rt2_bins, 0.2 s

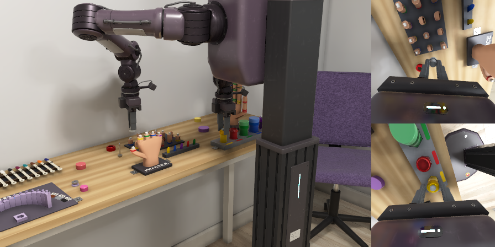R 271 -59 827, 0 -1 -100, -98 20 0, 39. L 424 260 865, 0 0 -100, -98 22 0, 17. Base. Camera -920 921 1364, 79 -53 -31, -56 -83 -1

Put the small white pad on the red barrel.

0 128 128 128 128 128 189 195 107 90 130 128 128 86 222 128 128 128
